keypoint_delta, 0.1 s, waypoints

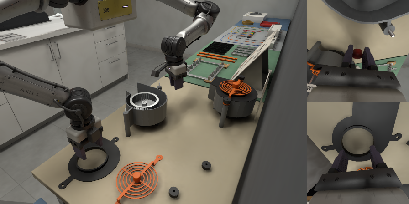R -215 473 458, -1 100 0, 54 1 84, 60. L 97 400 760, 13 99 6, -40 0 91, 27. Base. Camera 535, -1 54 84, 100 1 0

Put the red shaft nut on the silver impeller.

R499500499501500502502499502 L440492452496499486488499544 B500500500
